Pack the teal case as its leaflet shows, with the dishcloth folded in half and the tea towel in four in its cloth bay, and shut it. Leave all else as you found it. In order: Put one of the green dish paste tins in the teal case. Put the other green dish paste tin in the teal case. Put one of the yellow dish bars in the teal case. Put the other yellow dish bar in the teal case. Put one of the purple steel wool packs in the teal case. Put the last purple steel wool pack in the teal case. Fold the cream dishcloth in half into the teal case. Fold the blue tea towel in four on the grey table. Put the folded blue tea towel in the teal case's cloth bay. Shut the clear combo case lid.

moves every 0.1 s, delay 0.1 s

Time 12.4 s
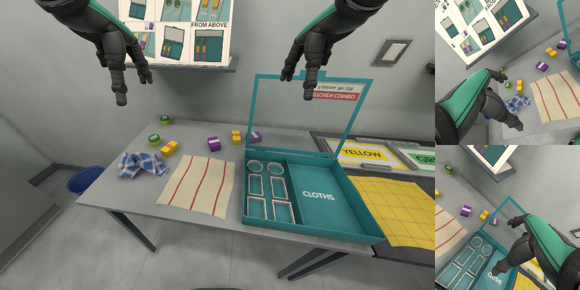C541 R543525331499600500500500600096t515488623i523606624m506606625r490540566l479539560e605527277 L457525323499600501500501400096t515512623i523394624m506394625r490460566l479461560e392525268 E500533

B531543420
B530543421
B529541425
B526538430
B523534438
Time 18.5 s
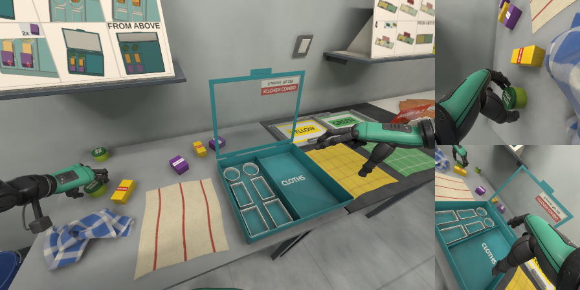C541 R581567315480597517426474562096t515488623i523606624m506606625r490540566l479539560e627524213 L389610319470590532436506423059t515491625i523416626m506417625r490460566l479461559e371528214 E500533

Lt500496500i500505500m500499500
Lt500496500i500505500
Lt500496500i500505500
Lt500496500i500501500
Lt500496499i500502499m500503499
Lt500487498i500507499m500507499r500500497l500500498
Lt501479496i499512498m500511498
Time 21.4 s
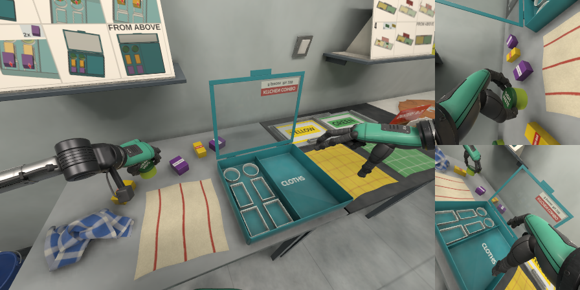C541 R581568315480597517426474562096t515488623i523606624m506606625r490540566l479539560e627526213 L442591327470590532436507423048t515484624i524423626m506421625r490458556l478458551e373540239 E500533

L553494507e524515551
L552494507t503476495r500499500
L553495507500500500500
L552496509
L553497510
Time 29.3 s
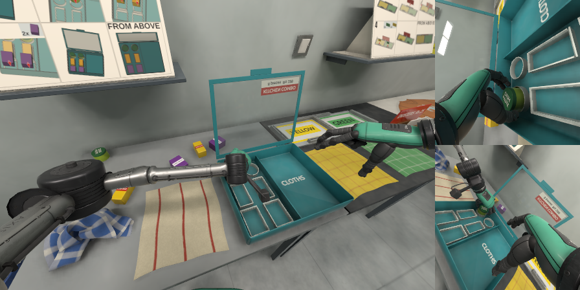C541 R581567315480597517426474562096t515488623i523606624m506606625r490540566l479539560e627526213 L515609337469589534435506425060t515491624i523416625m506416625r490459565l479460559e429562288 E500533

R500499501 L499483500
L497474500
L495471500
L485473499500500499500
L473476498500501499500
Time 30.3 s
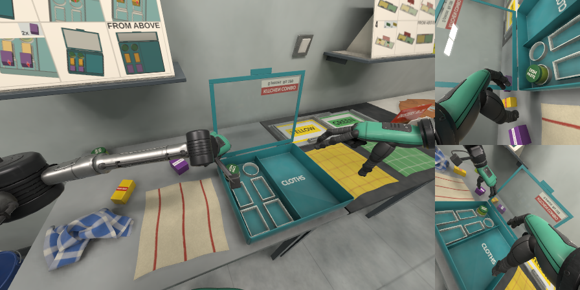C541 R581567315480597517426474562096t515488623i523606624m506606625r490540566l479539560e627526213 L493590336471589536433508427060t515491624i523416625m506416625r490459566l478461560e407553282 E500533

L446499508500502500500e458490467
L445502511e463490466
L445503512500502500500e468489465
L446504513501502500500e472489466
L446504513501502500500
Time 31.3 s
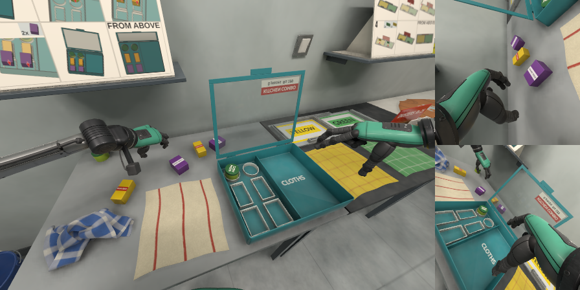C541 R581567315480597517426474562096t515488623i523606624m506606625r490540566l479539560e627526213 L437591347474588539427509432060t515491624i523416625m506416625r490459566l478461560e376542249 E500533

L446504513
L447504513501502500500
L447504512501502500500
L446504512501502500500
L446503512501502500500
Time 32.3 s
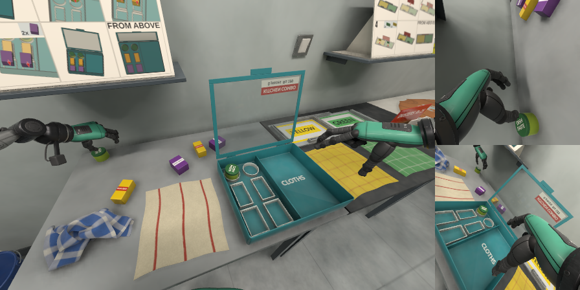C541 R581567315480597517426474562096t515488623i523606624m506606625r490540566l479539560e627526213 L381596360478588543423511437060t515491624i523416625m506416625r490459566l478461560e374542244 E500533

L452504511501502501500
L464506509
L480509505500501500500
L492508501
R500500499 L497504500
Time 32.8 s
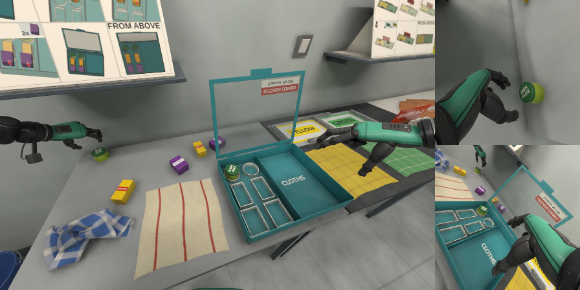C541 R581567315480597517426474562096t515488623i523606624m506606625r490540566l479539560e627526213 L361599366479587545421512440060t515491624i523416625m506416625r490459566l478461560e380546255 E500533

hold
hold
L506504497t500501500i500499500m500499500
L512508494500499501500t500506500i500493500m500493500
L514511493t500507500i500492500m500492500
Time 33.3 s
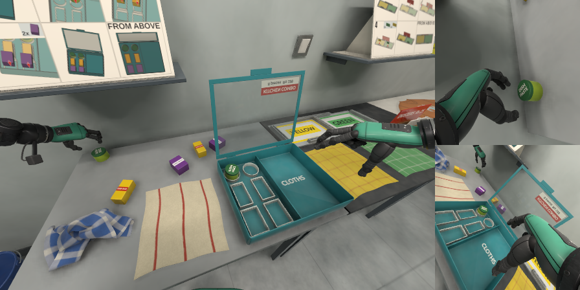C541 R581567315480597517426474562096t515488623i523606624m506606625r490540566l479539560e627526213 L361601365479587545421512440060t515491624i523416625m506416625r490459566l478461560e380547255 E500533

L511512495
L507514497
L503515498
L501514500
L500513500
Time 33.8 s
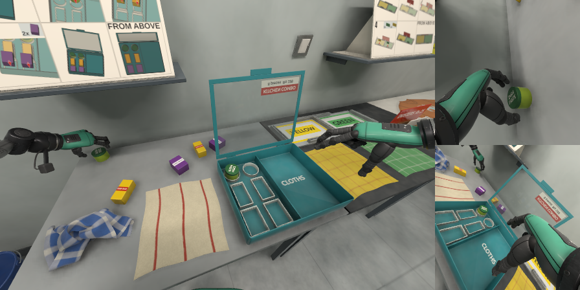C541 R581567315480597517426474562096t515488623i523606624m506606625r490540566l479539560e627526213 L366607363478587544422511439074t515497624i523408625m506408625r490459566l478461560e378548251 E500533

L500507500
hold
hold
Lt500497500i500503500m500503500
Lt500494500i500505500m500505500
Li500505500m500505500
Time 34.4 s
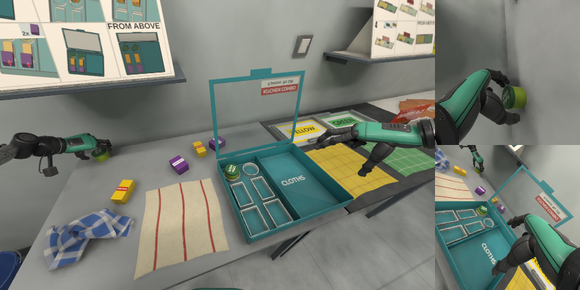C541 R581567315480597517426474562096t515488623i523606624m506606625r490540566l479539560e627526213 L366611363478587544422511439071t515496624i523410625m506410625r490459566l478461560e379550252 E500533

Lt500495500i500505500m500505500
Lt500495500i500505500m500505500
Li500505500m500505500
Lt500496500i500505500m500505500
Lt500496500i500505500m500499500
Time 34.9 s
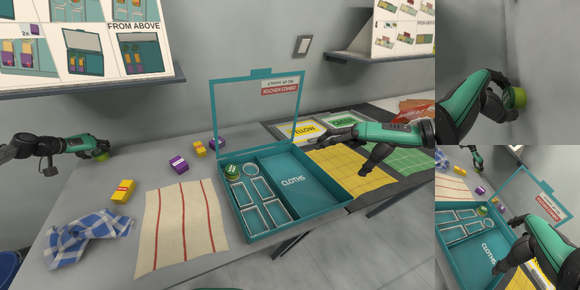C541 R581567315480597517426474562096t515488623i523606624m506606625r490540566l479539560e627526213 L366611363478587544422511439056t515488624i523418625m506417625r490459566l478461560e379550252 E500533

Lt500496500i500505500
Lt500501500i500501500
Lt501493499i500503499m500506499l501500499
Lt501483498i499508499m500511498r500500497l501500497
Lt502476496i499511499m500513498
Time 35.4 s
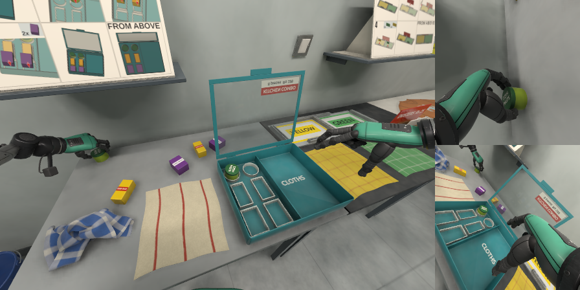C541 R581567315480597517426474562096t515488623i523606624m506606625r490540566l479539560e627526213 L366611363478587544422511439051t515486624i524421625m506419625r490459565l479461559e379550252 E500533

Li499511499m500510498r500500497l500500497
Lt502477496i499513499m500512498r500500497l500500498
Li499513498l501500498
Lr500500497l501499498
L500498500t501476495l500499498
L500488500r500499497l500500498
L503477499l500500498
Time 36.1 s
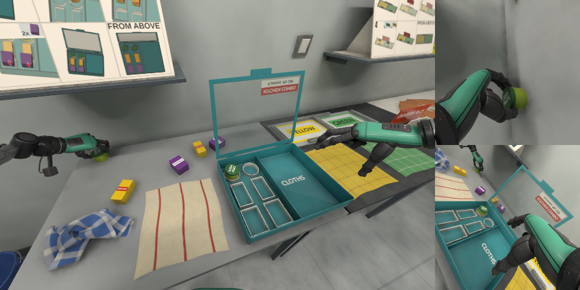C541 R581567315480597517426474562096t515488623i523606624m506606625r490540566l479539560e627526213 L366611363478587544422511439048t515485624i524423625m506421625r490459559l479460554e379550252 E500533

L516475496501502500500
L531479493501504500500i498511498r500499498l500499499e491485485
L544486490500506500500
L551490488500506500500
L554494487499507500500
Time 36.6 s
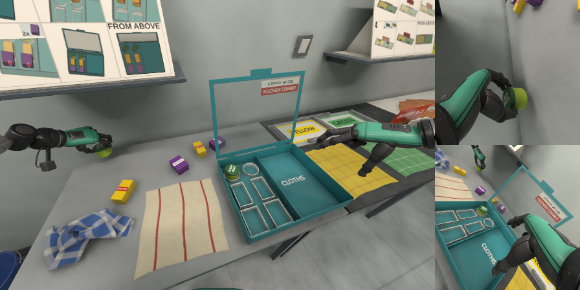C541 R581567315480597517426474562096t515488623i523606624m506606625r490540566l479539560e627526213 L377601361480586546419511443047t515484624i524424625m506420625r490458556l478459552e375544246 E500533

L554493488500507499500
L554493488500507499500
L555494488500507500500
L555493489500507500500
L555493489500507499500
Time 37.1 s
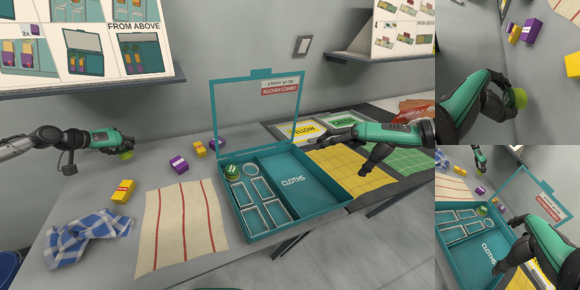C541 R581567315480597517426474562096t515488623i523606624m506606625r490540566l479539560e627526213 L405598354485587548412511453047t515484624i524424625m506420625r490458556l478459552e374542242 E500533

L555494489500507499500e502499507
L555494489500507500500e503499510
L555493489500507500500
L554494488499507500500
L554494489500507499500
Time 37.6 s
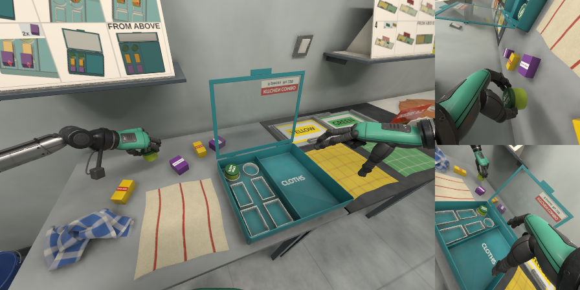C541 R581567315480597517426474562096t515488623i523606624m506606625r490540566l479539560e627526213 L434595349491586549407511464047t515484624i524424625m506420625r490458556l478459552e375542246 E500533

L555494489500507499500
L555494489500507500500
L555493489500507500500e514503526
L555494489500507500500
L555494489500507500500
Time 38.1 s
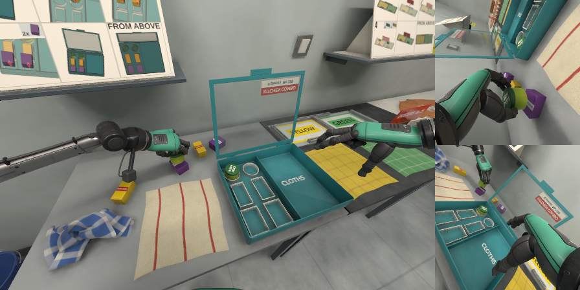C541 R581567315480597517426474562096t515488623i523606624m506606625r490540566l479539560e627526213 L463592343498587550404511476047t515484624i524424625m506420625r490458556l478459552e380545257 E500533

L555494488500507499500
L554493489500507499500
L554494492500507500500
L555496496500507500500
L556499501500507500500e538504531
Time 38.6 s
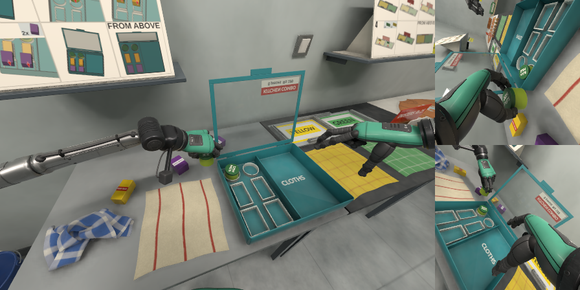C541 R581567315480597517426474562096t515488623i523606624m506606625r490540566l479539560e627526213 L492589338504587549401511488047t515484624i524424625m506420625r490458556l478459552e392549272 E500533

L555501506501507500500e541502530
L555501509501507499500
L554503510500507499500
L551501511501506499500
L545503510501506500500
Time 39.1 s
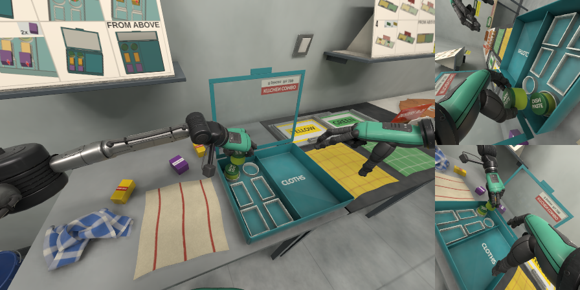C541 R581567315480597517426474562096t515488623i523606624m506606625r490540566l479539560e627526213 L521589341510587548401511501047t515484624i524424625m506420625r490458556l478459552e414550287 E500533

L529509507
L512513503
L501510501
L499503500
hold
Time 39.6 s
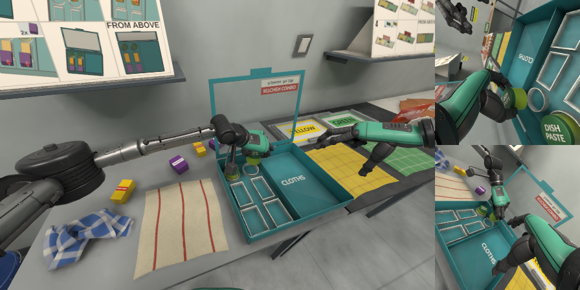C541 R581567315480597517426474562096t515488623i523606624m506606625r490540566l479539560e627526213 L534594344512587548401511506047t515484624i524424625m506420625r490458556l478459552e427553290 E500533

hold
L499508498502500500500
L498516496504499501500
L498519496
L499516498e500505498
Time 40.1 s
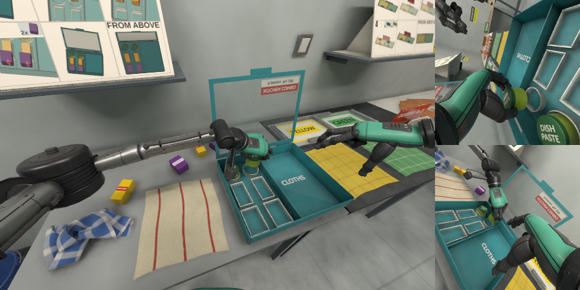C541 R581567315480597517426474562096t515488623i523606624m506606625r490540566l479539560e627526213 L534597343512586550401510506047t515484624i524424625m506420625r490458556l478459552e426555290 E500533

L500516499e501504498
L500513499
L500507499501500500500
hold
hold
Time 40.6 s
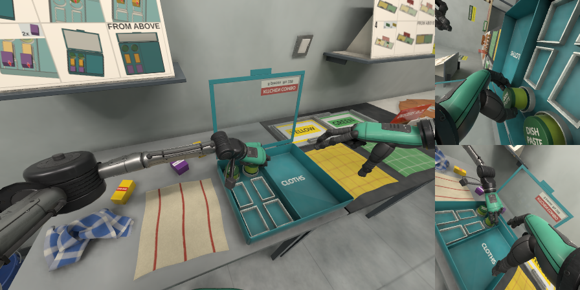C541 R581567315480597517426474562096t515488623i523606624m506606625r490540566l479539560e627526213 L534605343511585552401510505047t515484624i524424625m506420625r490458556l478459552e427558289 E500533

hold
L500501500
L500503500
L500504500
L499504500
L499504500500499500500
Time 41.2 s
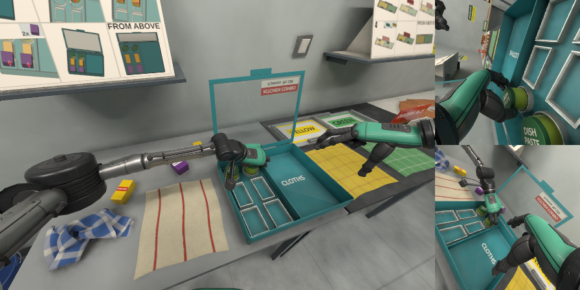C541 R581567315480597517426474562096t515488623i523606624m506606625r490540566l479539560e627526213 L534606343511585552401510505047t515484624i524424625m506420625r490458556l478459552e427558289 E500533

L500505500
L500504500
L500504499
L500504499
L500505499
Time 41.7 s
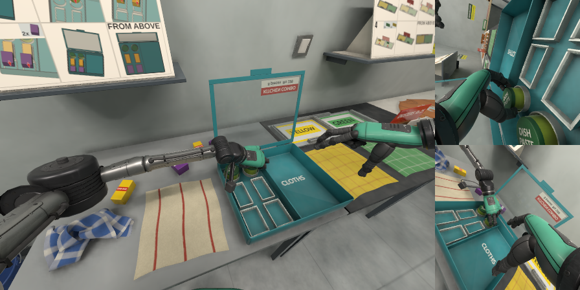C541 R581567315480597517426474562096t515488623i523606624m506606625r490540566l479539560e627526213 L533609343511585552401510504047t515484624i524424625m506420625r490458556l478459552e427560288 E500533

L500504500
L500499500r499499499l500499499
Lm501513496
hold
hold
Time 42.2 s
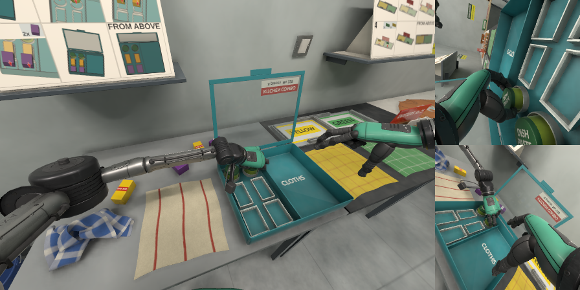C541 R581567315480597517426474562096t515488623i523606624m506606625r490540566l479539560e627526213 L534609343511585552401510504047t514484624i524424625m506420625r490457556l478458551e427560288 E500533

hold
hold
L500500500t502480497i499509499m500510498
Lt501492499i499504499m500504499
Lt500501500i500499500m500499500
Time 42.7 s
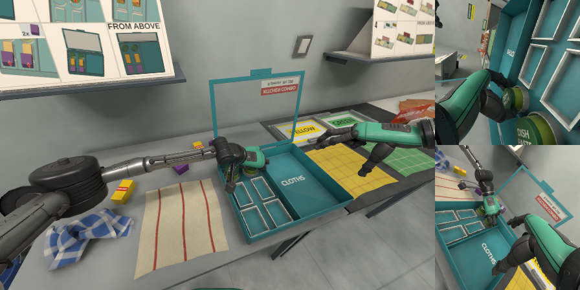C541 R581567315480597517426474562096t515488623i523606624m506606625r490540566l479539560e627526213 L534609343511585552401510504047t514484624i524424625m506420625r490457555l478458551e427560288 E500533

L499500500t500501500i500499500
Lt500501500i500498500m500499500
Lt500502500i500498500m500498500
Lt500505500i500495500m500496500
Lt501505500i500495500m500495500r500501502l500501501
Lt501503500m500498500r500502506l501502505
Lt501500500m500501500r500501504l501503505
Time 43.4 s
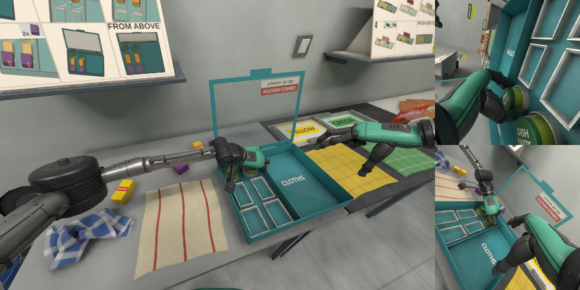C541 R581567315480597517426474562096t515488623i523606624m506606625r490540566l479539560e627526213 L533609343511585552401510504060t514491624i524417625m506414625r490458557l478459551e427560288 E500533

Lr500501506l501502505
Lr500501505l500500503
Lm500501500r500501505l500499503
Lr500500502l500500502
Lr500500501
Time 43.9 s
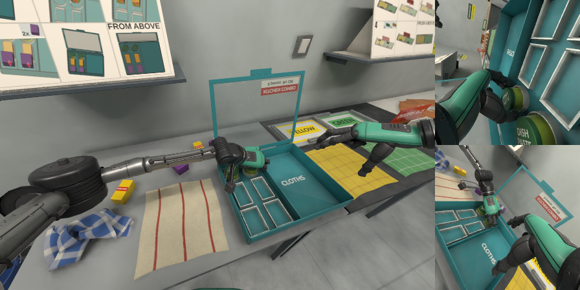C541 R581567315480597517426474562096t515488623i523606624m506606625r490540566l479539560e627526213 L533609343511585552401510504059t515490624i524416625m506416625r490460565l478460558e427560288 E500533

hold
Ll501500501
L500499500
R500503500 L500491499
R500507500 L500480499
R500507499 L499472499
L496471499499500501500
L484477497499499501500
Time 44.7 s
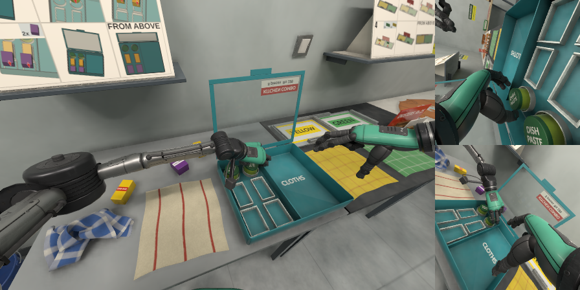C541 R581569315480597516426474562096t515488623i523606624m506606625r490540566l479539560e627526213 L533603342511585552401510505059t515490624i524416625m506416625r490460566l479461560e426557289 E500533

R499499500 L469485494500499502500
L456492491500498503500
R499499500 L451496490
L448500489499499503500e457491480
L447501489499499503500e459489478
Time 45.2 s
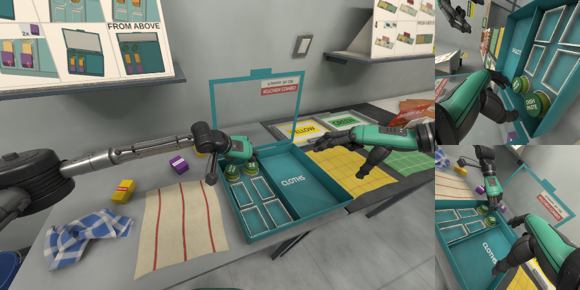C541 R581569315480597517426474562096t515488623i523606624m506606625r490540566l479539560e627526213 L517595339507585552400507502059t515490624i524416625m506416625r490460566l479461560e411553285 E500533

L447500489499498503500e460489474
L447501489499498503500
L447500489499498503500
L447501489499498503500
L447501489499499503500
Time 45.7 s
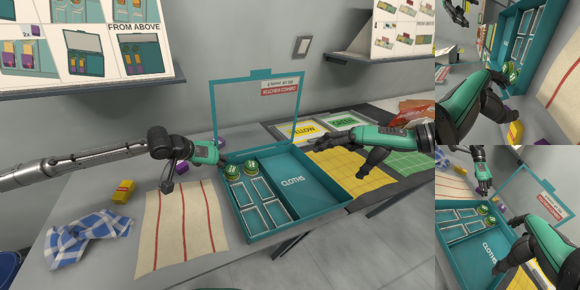C541 R581570315480597517426474562096t515488623i523606624m506606625r490540566l479539560e627526213 L489596333501586551400502499059t515490624i524416625m506416625r490460566l479461560e391548270 E500533

L447502489499499504500
L447501488499498504500
L447501488499498503500
L447501489499499503500
L447501489499499503500
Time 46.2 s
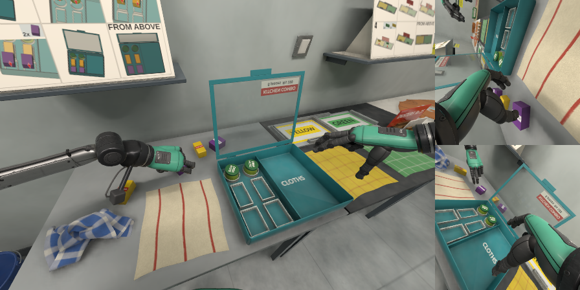C541 R581570315480597517426474562096t515488623i523606624m506606625r490540566l479539560e627526213 L462596327495586551400496497059t515490624i524416625m506416625r490460566l479461560e377543250 E500533

L447501489499498503500
L447501489499498503500
L447501489499498503500
L447501489499498503500
L450501490500498503500
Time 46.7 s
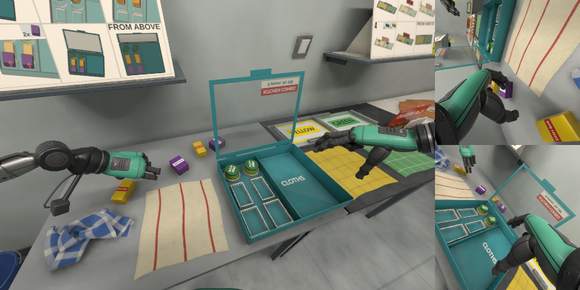C541 R581570315480597517426474562096t515488623i523606624m506606625r490540566l479539560e627526213 L434597321490586550401492494059t515490624i524416625m506416625r490460566l479461560e371536229 E500533

L455501491500499503500e499493475
L467505493499499502500
L481508496
L492508498
hold
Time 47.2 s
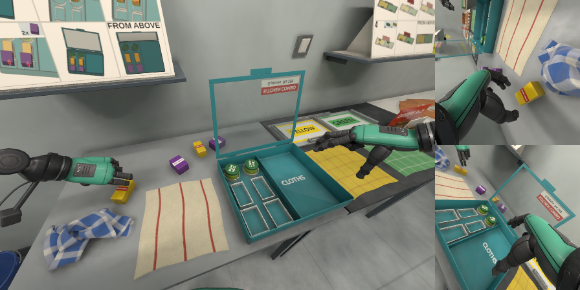C541 R581569315480597517426474562096t515488623i523606624m506606625r490540566l479539560e627526213 L415598317486586549401488492059t515490624i524416625m506416625r490460566l479461560e371531218 E500533

hold
hold
hold
L502509502500504501500t500501500
L503519503501507501500
L503523503500506500500
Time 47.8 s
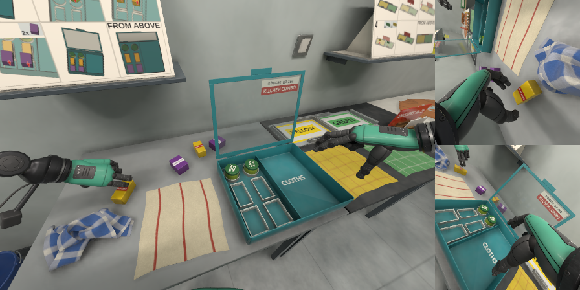C541 R581569315480597517426474562096t515488623i523606624m506606625r490540566l479539560e627526213 L414600317486586549401487494059t515490624i524416625m506416625r490460566l479461560e371532219 E500533

L501521501500504500500
L500519500
L500517499
L500510500
hold
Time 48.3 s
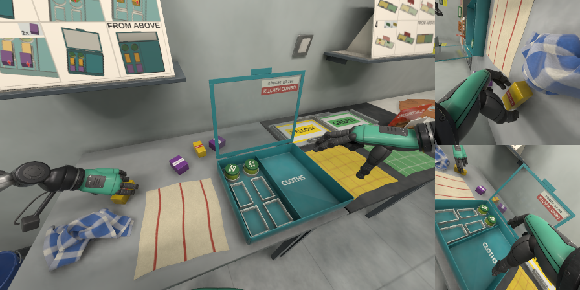C541 R581569315480597517426474562096t515488623i523606624m506606625r490540566l479539560e627526213 L415611318489586550401487500060t515491624i524416625m506416625r490460566l479461560e371534224 E500533

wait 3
Lt500497500i500503500m500503500
Lt500495500i500505500m500505500
Lt500495500i500505500m500505500
Lt500495500i500505500m500505500
Lt500496500i500505500m500505500
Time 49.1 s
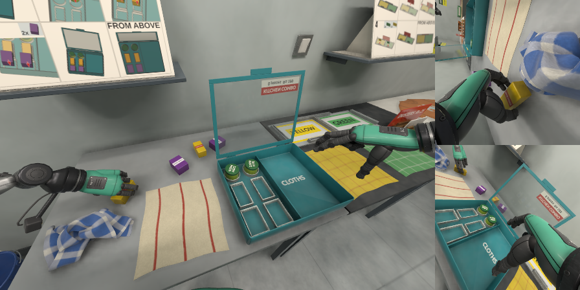C541 R581569315480597517426474562096t515488623i523606624m506606625r490540566l479539560e627526213 L415612318489586550401487500052t515487624i524420625m506420625r490460566l479461560e371534224 E500533

Lt500496500i500505500m500505500
Lt500496500i500505500m500505500
Lt500496500i500505500m500505500
Lt500496500i500505500m500505500
Li499502500m500501500
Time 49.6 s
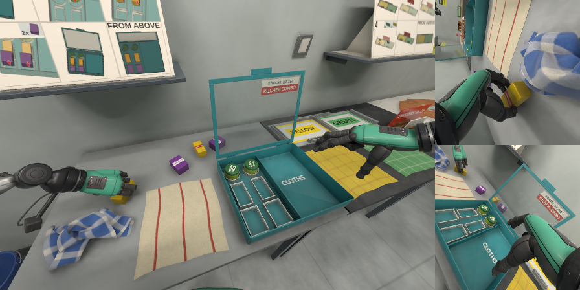C541 R581569315480597517426474562096t515488623i523606624m506606625r490540566l479539560e627526213 L415612318489586550401487500039t515481624i524427625m506428625r490460566l479461560e370534224 E500533

Lt501488498i499505499m500504498r500500498l500500498
Lt501479495i499509498m500508497r500500497
Lt502477494i499510497m500510496l501500497
Lt502476494i499513497m500512496r500500497
Lr500500497l501499498
Ll500500498
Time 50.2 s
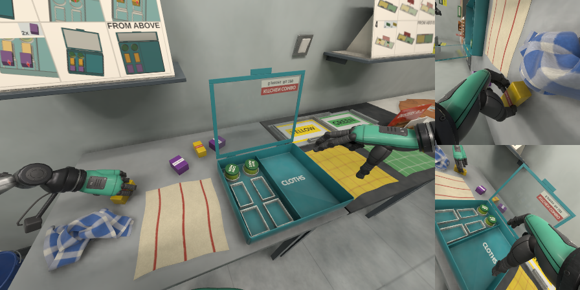C541 R581569315480597517426474562096t515488623i523606624m506606625r490540566l479539560e627526213 L415612318489586550401487500035t515479624i524429625m507429625r490460562l479461556e371534224 E500533

Lr500500497l500500498
L500498499
L500488499r500499497l500499498
L503478500
L514475500500499500500
L527478499500497500500r500499498l500499498
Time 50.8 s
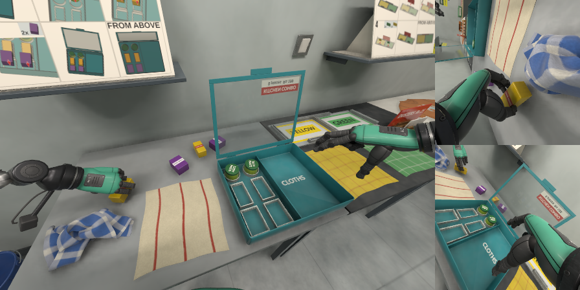C541 R581569315480597517426474562096t515488623i523606624m506606625r490540566l479539560e627526213 L416608318489586550401487500035t515479624i524429625m507429625r490460558l478459553e371533222 E500533

L540484499500496500500
L549488499500495500500
L553490499500495499500r500498499
L554490499500494499500
L554490499500494500500e506510535
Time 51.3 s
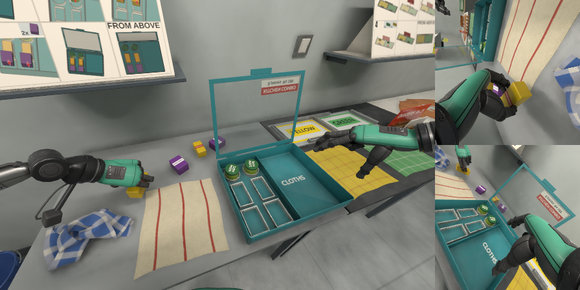C541 R581569315480597517426474562096t515488623i523606624m506606625r490540566l479539560e627526213 L436600317486586549401487493035t515479624i524429625m507429625r490458556l478459551e371536229 E500533

L554490499501494500500
L554490499501495499500
L554491498500495499500
L553490499500494500500
L554490499500494500500e529512551
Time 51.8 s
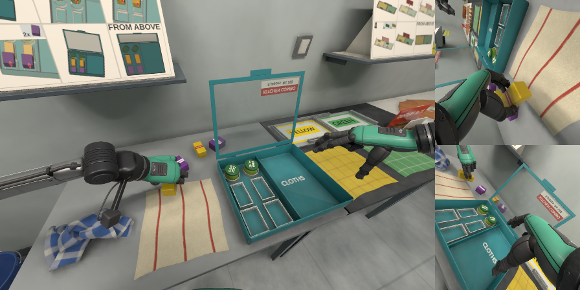C541 R581570315480597517426474562096t515488623i523606624m506606625r490540566l479539560e627526213 L464596317481586548402487484035t515479624i524429625m507429625r490457556l478459551e377543250 E500533

L554491498500495499500e536510550
L554491498500495500500e541510548
L554493498500494500500e547510545
L554495498501494500500e551508541
L554496498501495500500
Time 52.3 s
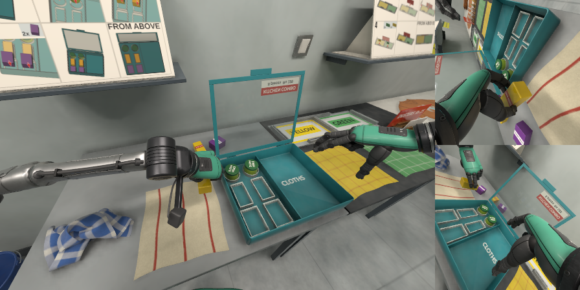C541 R581569315480597517426474562096t515488623i523606624m506606625r490540566l479539560e627526213 L491591316476586545404487474035t515479624i524429625m507429625r490457556l478459551e396548276 E500533

L554496499500495499500
L550497499500496499500
L543500498501496500500
L527506499
L512511499
